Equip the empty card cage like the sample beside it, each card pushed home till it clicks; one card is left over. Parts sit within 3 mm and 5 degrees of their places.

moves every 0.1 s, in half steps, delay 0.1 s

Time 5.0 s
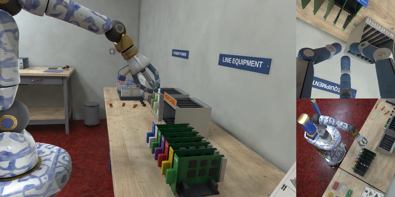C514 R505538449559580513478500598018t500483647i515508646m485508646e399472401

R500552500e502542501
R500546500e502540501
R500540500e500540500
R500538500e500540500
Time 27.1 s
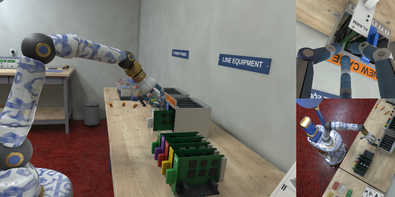C514 R510557477565574518474499597017t500483647i514509647m486508646e409502412

R410526467502502487500
R424554472502502487500
R450578481501502488500
R473586490501500491500
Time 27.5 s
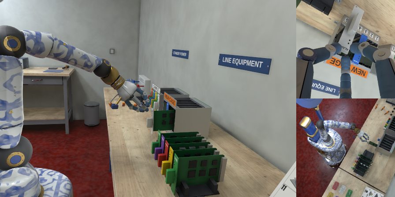C514 R495567471573566518475500597017t500483647i514509647m486508646e397500403

R490572497501500496500
R494548498501500498500
R497524498
R500506500500500500500
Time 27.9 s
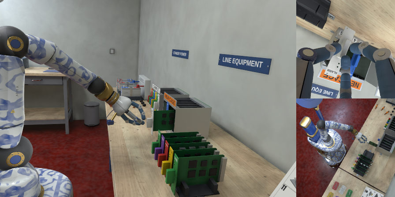C514 R493578471575563519475500597017t500483647i514509647m486508646e399500405

hold
R500500500
hold
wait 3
R515500503t500504500i497498500m503498500
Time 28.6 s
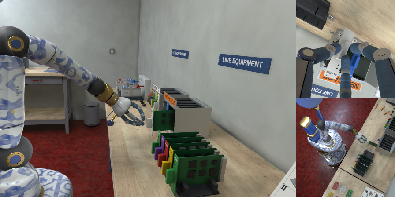C514 R493578471575563519475500597017t500483647i514509647m486508646e399500405

R531500508t500505500i496497500m504498500
R549500511t500505500i496497500m504498500
R562500513t500505500i495497500m502498501
R571502517t500505500i495497500m501499502
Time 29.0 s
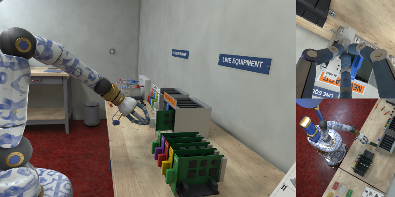C514 R505579474575564519475500597005t500489647i510505647m492505646e406501409

R571500517t500505500i495497500m502498501
R565498516t500505500i495497500m503498501
R558498512t500505498i494496497m505497497
R545498510500500497500t500510495i488493493m511493493
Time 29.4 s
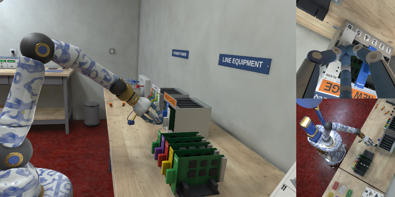C514 R518579477575564519475500597000t500493647i507504648m494504647e416504415

R531498508t500506497i493496496m506496497
R525498506
R526500504
R532502506t500505497i493497496m501497499
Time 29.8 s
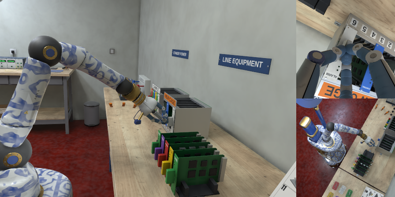C514 R522578478575563519475501597000t500492648i511502649m502503643e419505417

R534506508t500508496i487496494m501496499
hold
R525508506
hold
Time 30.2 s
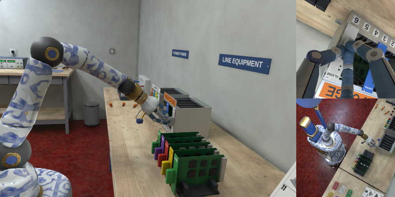C514 R523577478575564519475500597002t500491648i514500649m504503641e421506417

hold
R512506501t500507497i487496494m497498502
R495504496t500501498i493500496m491502504
R469496485500500500500t500494499i499507498m484506505
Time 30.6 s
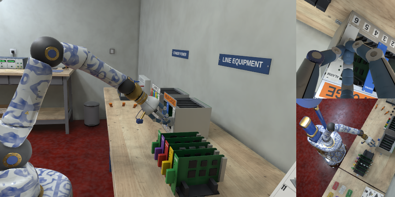C514 R522578477575564519476500597000t500492647i512500648m501504643e419505417

R444486469500500503500t500491499i502509498m483506504
R442474443499500504500i504506499m488503502
R457470419499500509500i504503500
R471468404498502513500m497500501
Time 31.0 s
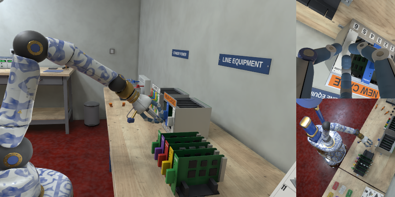C514 R512573466573566519475500597016t500483646i514507646m487508646e407501408

R476466401497502515500
R481468400497502515500
R487468399495502516500
R494472406495500516500
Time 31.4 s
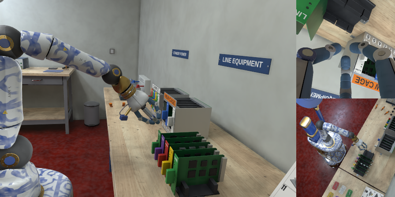C514 R508566445566574516476500597018t500483646i515508646m485508647e396500400

R498476422497500515500
R499482440496500512500
R501486458499500509500
R501494481499502504500
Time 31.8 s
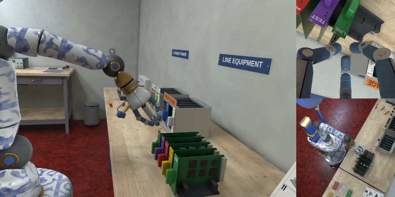C514 R507562431559579515475500597018t500483646i515508646m485508647e394500398

R502498494
hold
hold
R513502502
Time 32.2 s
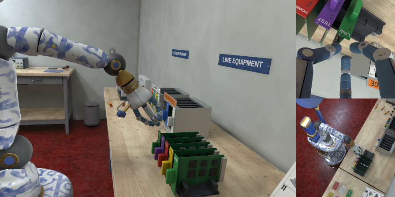C514 R508562430559580515476500597018t500483646i515508646m485508647e394500398

R530504507502500497500
R552510511502500494500
R566512511503500492500
R563520512503500492500
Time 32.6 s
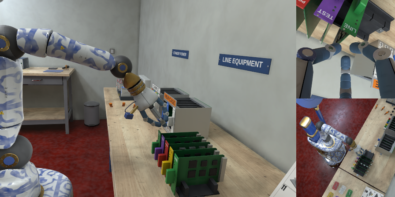C514 R518564433561578516476499597018t500483646i515508646m485508647e403500401

R552526511503500492500
R537532507
R526538504
R516536505501500498500
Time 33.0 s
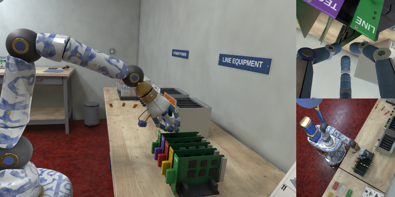C514 R528572435563575517476498597018t500483646i515508646m485508647e411502405

R510530503
R506518502
hold
hold
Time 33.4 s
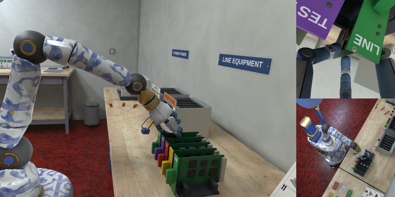C514 R529575435564575517476498597018t500483646i515508646m485508647e414502405

hold
Rt500502501i498499501m503498500
Rt500504501i496498501m505497500
Rt500505500i495498500
Rt500506500i494497500m505497500
Rt500506500i494497500m505497500
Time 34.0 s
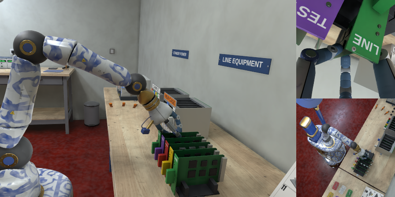C514 R529575435564575517476498597008t500488647i511506647m490506647e414502405

Rt500505500i495497500m505497500
Rt500502499i496497499m502499499
Rt500515491i481489486m519489486
R500498500t500528480i467480468m533480468
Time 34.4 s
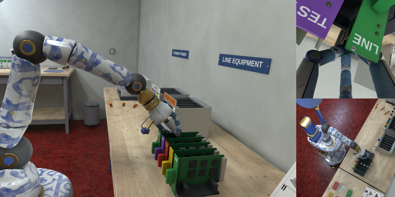C514 R529575435564575517476498597000t500491647i506504647m494505647e414502405

R500486500t500536469i461476452m539476453
R498470499t500535471m538477455
R488448496t500534472i462477454
R473432493
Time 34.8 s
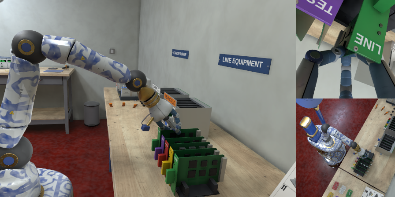C514 R527567435564575517476498597000t500493645i505504646m495504645e411502404

R455424490
R444420489
R437422491
R436428503
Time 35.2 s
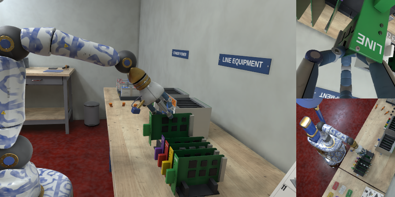C514 R516552433564575517476498597000t500493645i505504646m495504645e398500400

R441456536
R449484569
R464510587
R474524593
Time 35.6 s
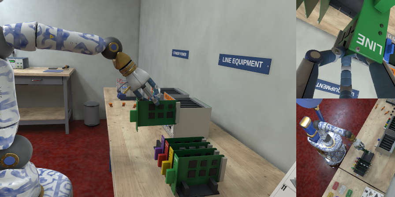C514 R505548445564575517476498597000t500493645i505504646m495504645e392500398

R478532595
R476532597502498501500
R476530597
R478530595
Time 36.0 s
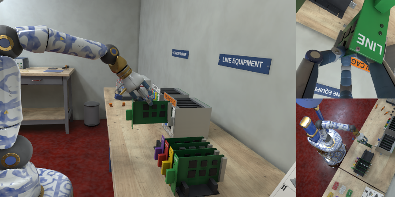C514 R500555466563575517476498597000t500493645i505504646m495504645e398500403

R479530593
R478530595
R476530594
R477530592
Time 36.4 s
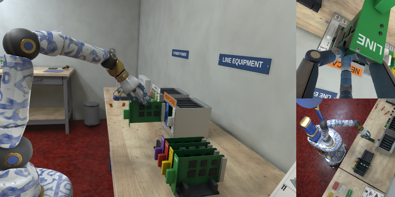C514 R494562489563575517476498597000t500493645i505504646m495504645e407502411

R479528586
R480524575
R485518554
R492512534
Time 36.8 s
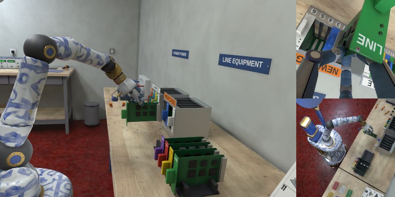C514 R491567503563575517476498597000t500493645i505504646m495504645e414505420

R495504516
hold
R498498499
R500500500500498500500
